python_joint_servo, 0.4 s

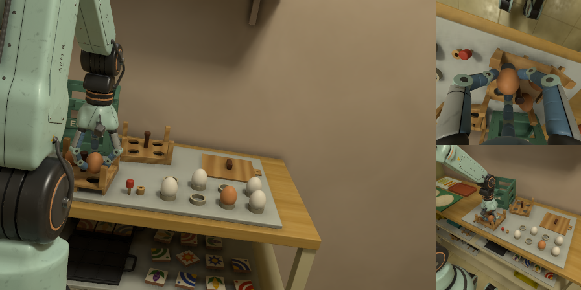R joints 4 1 125 1 44 -80, 339 -25 80, 0 0 -100, 27 96 0, 37, tips 0 -27 146, 23 13 146, -23 13 146. Torso joints 209. Base. Camera -518 -192 488, 93 -13 -35, -7 -98 18
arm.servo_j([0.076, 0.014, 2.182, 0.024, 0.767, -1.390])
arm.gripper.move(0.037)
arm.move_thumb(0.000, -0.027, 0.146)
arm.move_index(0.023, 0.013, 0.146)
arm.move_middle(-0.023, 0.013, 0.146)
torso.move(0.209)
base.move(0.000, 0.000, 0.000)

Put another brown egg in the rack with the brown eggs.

arm.servo_j([0.077, 0.049, 2.196, 0.026, 0.718, -1.401])
arm.gripper.move(0.023)
arm.move_thumb(0.000, -0.022, 0.145)
arm.move_index(0.017, 0.009, 0.144)
arm.move_middle(-0.017, 0.009, 0.144)
